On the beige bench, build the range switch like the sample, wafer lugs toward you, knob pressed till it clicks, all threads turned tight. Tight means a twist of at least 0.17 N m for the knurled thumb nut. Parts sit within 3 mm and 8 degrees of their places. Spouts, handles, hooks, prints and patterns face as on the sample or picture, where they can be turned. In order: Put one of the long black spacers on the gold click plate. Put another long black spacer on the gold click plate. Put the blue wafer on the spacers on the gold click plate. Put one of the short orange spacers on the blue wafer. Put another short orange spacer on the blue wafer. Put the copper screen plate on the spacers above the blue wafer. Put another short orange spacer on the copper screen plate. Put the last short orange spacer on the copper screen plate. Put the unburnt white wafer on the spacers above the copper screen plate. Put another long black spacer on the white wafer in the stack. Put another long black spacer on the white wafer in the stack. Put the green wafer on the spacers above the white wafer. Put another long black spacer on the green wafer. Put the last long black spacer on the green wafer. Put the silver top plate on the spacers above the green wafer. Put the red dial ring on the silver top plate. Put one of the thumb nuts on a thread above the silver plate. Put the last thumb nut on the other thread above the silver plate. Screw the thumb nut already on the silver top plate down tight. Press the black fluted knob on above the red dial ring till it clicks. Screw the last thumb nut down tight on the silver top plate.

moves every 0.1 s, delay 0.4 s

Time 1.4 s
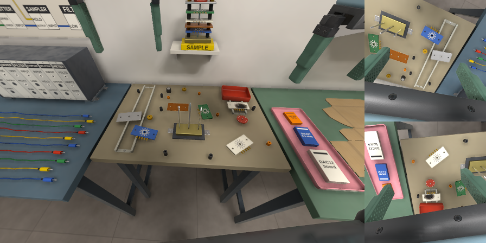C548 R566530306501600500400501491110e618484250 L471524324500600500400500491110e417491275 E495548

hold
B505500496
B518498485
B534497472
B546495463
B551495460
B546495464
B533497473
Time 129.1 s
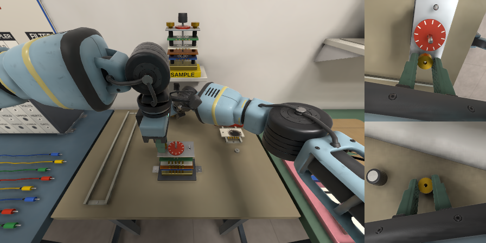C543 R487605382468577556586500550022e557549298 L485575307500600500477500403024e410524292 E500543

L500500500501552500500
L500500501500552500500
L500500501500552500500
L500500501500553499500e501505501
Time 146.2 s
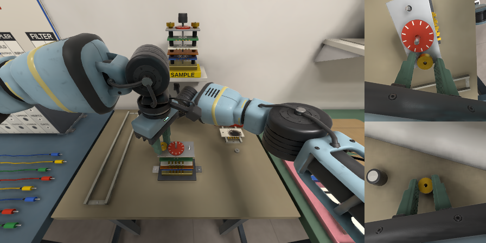C543 R487605382468577556586500550022e557549298 L485576307500600500470500405031e410526292 E500543

L500500501499447500500e501491498
L500500500499447500500
L500500500500447501500
L500500500500448501500
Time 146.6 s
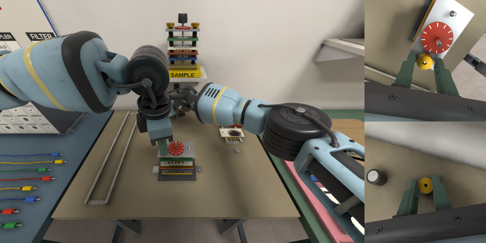C543 R487605382468577556586500550022e557550298 L485576307500600500536500407031e410524292 E500543

L500500500500448500500e502489497
L500500500500448500500
L500500500500447500500
L500500500500447500500
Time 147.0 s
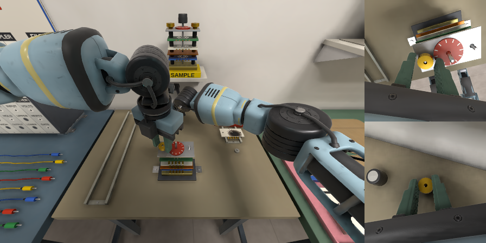C543 R487605382468577556586500550022e557550298 L485576307500600500595500469031e410520291 E500543

L500500500500448500500e502488496
L500500500500448500500
L500500500499451500500
L500500500499468500500
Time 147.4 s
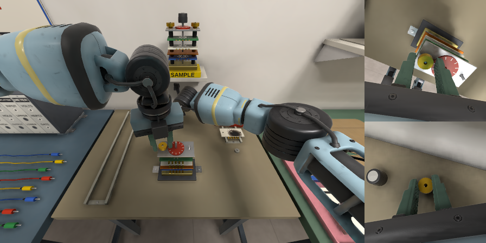C543 R487605382468577556586500550022e557550298 L485576307500600500593500536031e410516290 E500543

hold
hold
L500500501500500500489
hold
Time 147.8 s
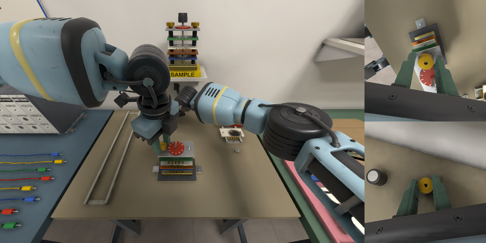C543 R487605382468577556586500550022e557549298 L485576307500600500544500590031e411511288 E500543

hold
hold
L500500500500504500500
L500500500500522500496
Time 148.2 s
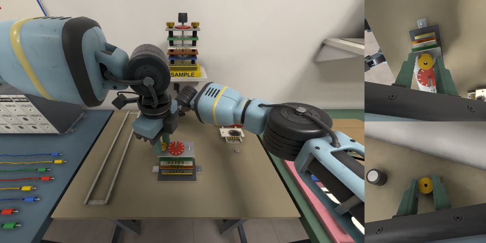C543 R487605382468577556586500550022e557549298 L485576307500600500543500590024e411511288 E500543

L500500500500541500500e498506502
L500500500500551500500
L500500500500553500500
L500500500500553500500
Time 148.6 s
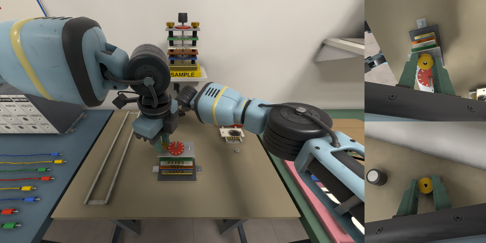C543 R487605382468577556586500550022e557549298 L485576307500600500548500588024e411511288 E500543

L500500500500552499500
L500500500500552499500e498508502
L500500500500553499500
L500500500500553500500
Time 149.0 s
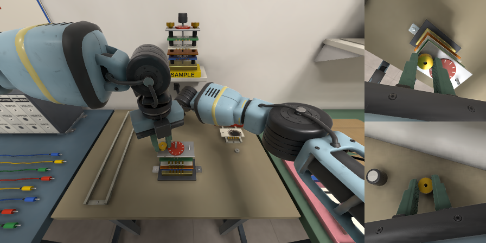C543 R487605382468577556586500550022e557549298 L485576307500600500597500523024e411516290 E500543

L500500500500553500500
L500500500500553499500e498506501
L500500500500553499500
L500500500500553500500
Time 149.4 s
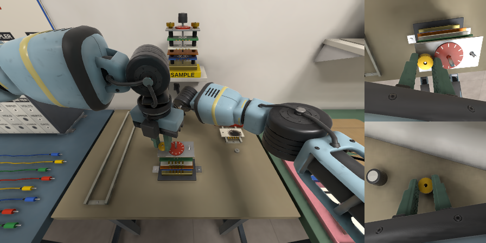C543 R487605382468577556586500550022e557549298 L485576307500600500586500448024e410520291 E500543

L500500500500553500500
L500500500500552499500
L500500500500552499500e499506501
L500500500500553500500
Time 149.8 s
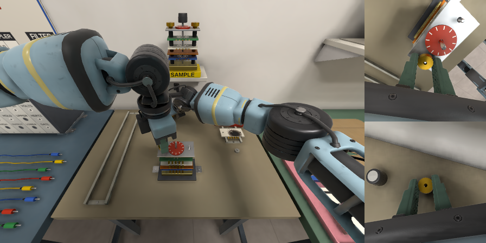C543 R487605382468577556586500550022e557549298 L485576307500600500524500403024e410523292 E500543

L500500500501553500500
L500500500500553500500
L500500500500553500500e500505501
L500500500500553499500
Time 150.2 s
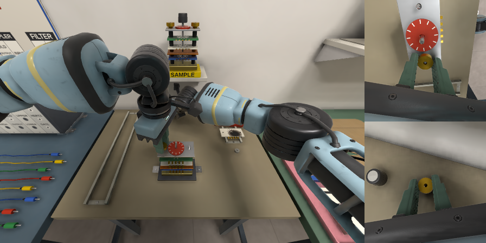C543 R487605382468577556586500550022e557549298 L485576307500600500449500414024e410527293 E500543

L500500500500553499500
L499500500500553500500
L500500500500552500500e501504501
L500500500500552500500
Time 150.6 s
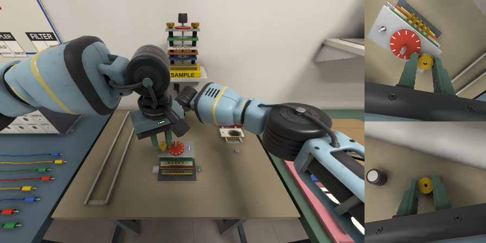C543 R487605382468577556586500550022e557550298 L485576307500600500403500475024e410530293 E500543

L500500500500553500500
L500500500500553500500
L500499500500549499510e499503500
L500499500500531499507
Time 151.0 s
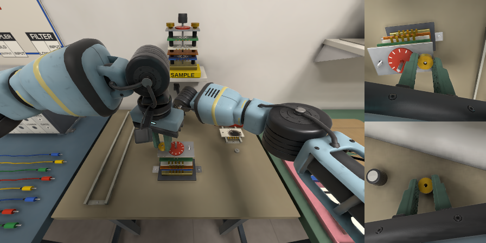C543 R487605382468577556586500550022e557550298 L485576307500600500413500550024e410532294 E500543

L499500500500512500500
hold
hold
L500500500
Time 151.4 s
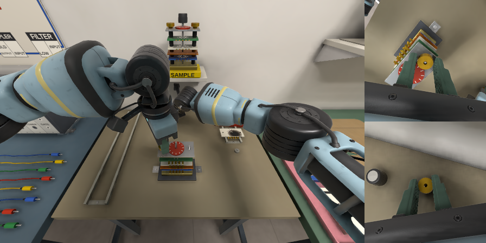C543 R487605382468577556586500550022e557550298 L485576307500600500461500592031e410534294 E500543

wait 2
L500500500500478500500
L500500500500457500500
L500500500500448500500
L500500500500447500500e500492499
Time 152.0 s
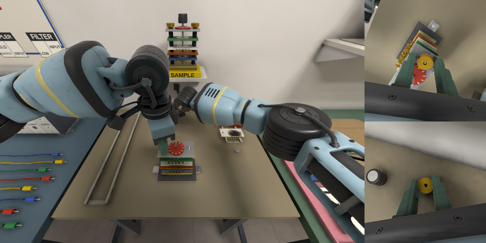C543 R487605382468577556586500550022e557550298 L485576307500600500463500593031e410534294 E500543

L500500500500447500500
L500500500500448500500
L500500500499447500500
L500500500499447500500e500493500
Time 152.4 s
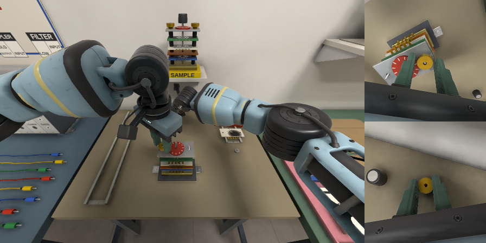C543 R487605382468577556586500550022e557550298 L485576307500600500412500547031e410532294 E500543

L500500501500447500500
L500500501500447500500
L500500500500448500500e499492498
L500500500500448500500
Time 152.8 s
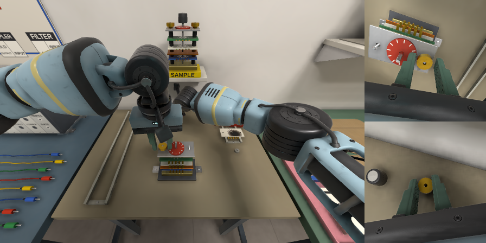C543 R487605382468577556586500550022e557550298 L485576307500600500404500472031e410530293 E500543

L500500500500447501500
L500499500500447500500
L500500500499447500500
L500500500499448500500e500491498
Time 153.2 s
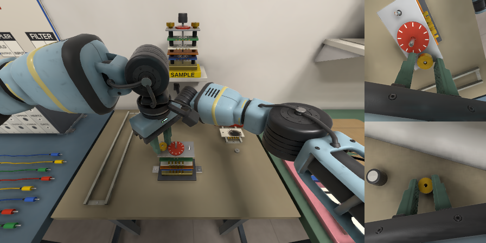C543 R487604382468577556586500550022e558549298 L485575307500600500451500413031e410526292 E500543

L500500500500448500500
L500500500500447500500
L500501500500447500500
L500500501500448501500e501488497
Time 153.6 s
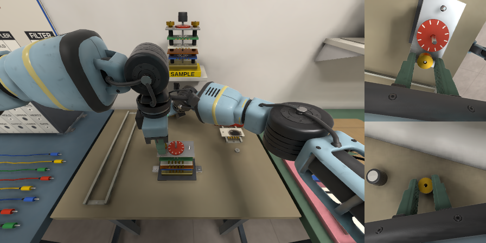C543 R487605382468577556586500550022e557549298 L485575307500600499518499402031e410524292 E500543

L500500500500448501500
L500500500500447500500
L500500500500447500500
L500500500500447500500
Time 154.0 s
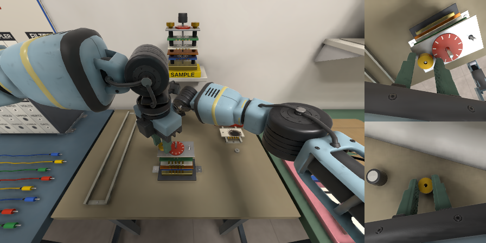C543 R487605382468577556586500550022e557549298 L485576307500600500587500450031e410520291 E500543

L501500500500448500500e502489497
L500500500500448500500
L500500500500447500500
L500501500499451500500
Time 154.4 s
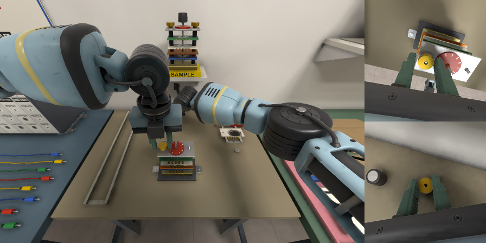C543 R487605382468577556586500550022e557549298 L485575307500600500597500526031e410516290 E500543

L500500500500469500500e502491497
L500500500500488500500
hold
L500500501500500500489
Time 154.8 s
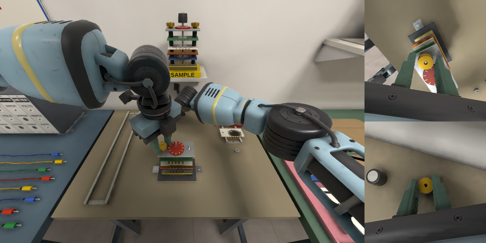C543 R487605382468577556586500550022e557549298 L485576307500600500552500585031e411512289 E500543

hold
hold
hold
L500500500500504500500
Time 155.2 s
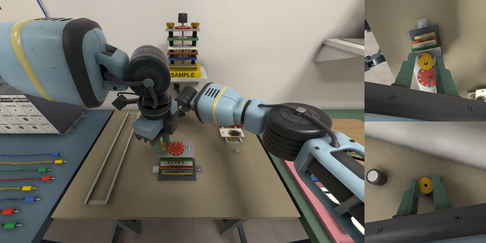C543 R487605382468577556586500550022e557550298 L485576307500600500543500590031e411511288 E500543

L500500500500522500496
L500500500500541500500
L500500500500551500500
L500500500500553500500
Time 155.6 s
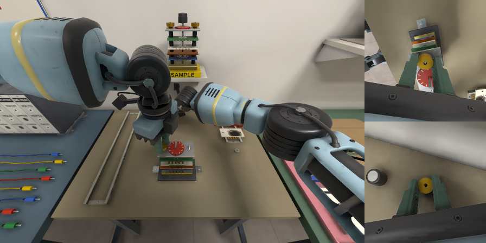C543 R487605382468577556586500550022e557549298 L485576307500600501545499589024e411511288 E500543

L500500500500553500500e497508502
L500499500500552500500
L500499500500553500500
L500499500500553500500
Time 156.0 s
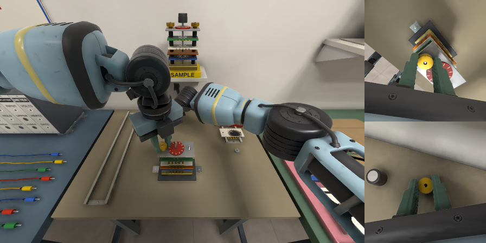C543 R487605382468577556586500550022e557549298 L485576307500600500591500541024e410516290 E500543

L500499500500553499500
L500499500500553499500e498506501
L500499500500553500500
L500499500500552500500
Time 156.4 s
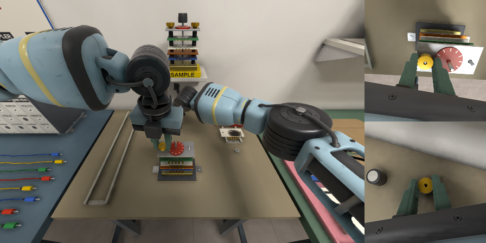C543 R487605382468577556586500550022e557549298 L485576307500600500594500465024e410520291 E500543

L500499500500553500500
L500499500500553500500
L500499500500553500500e499505501
L500499500500552499500
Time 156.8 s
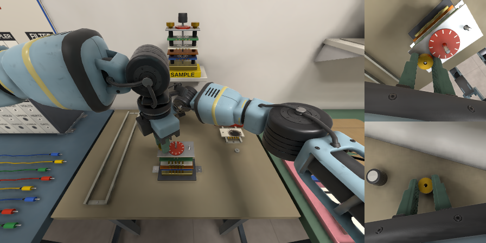C543 R487605382468577556586500550022e557549298 L485576307500600500543500410024e410523292 E500543

L500499500500552499500
L500499500500553500500
L500499500500553500500e500505501
L500499500500553500500
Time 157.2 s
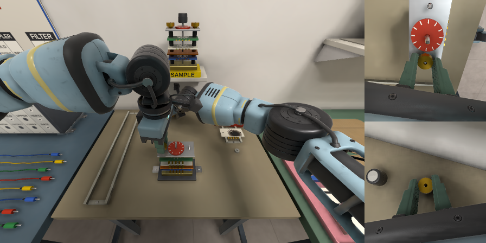C543 R487605382468577556586500550022e557550298 L485576307500600500467500406024e410526292 E500543

L500499500500553500500
L500499500500553500500
L500500500500552500500e501503501
L499500500500553500500
